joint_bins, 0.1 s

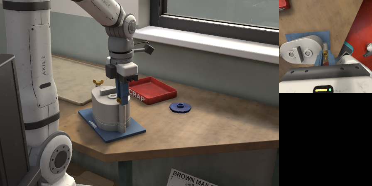R joints 19 -2 128 0 54 30, 386 -113 123, 1 0 -100, -76 -65 0, 16. Torso joints 342. Camera -571 -336 573, 90 16 -40, 18 -98 0

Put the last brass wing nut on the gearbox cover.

128 128 128 128 128 128 101 128
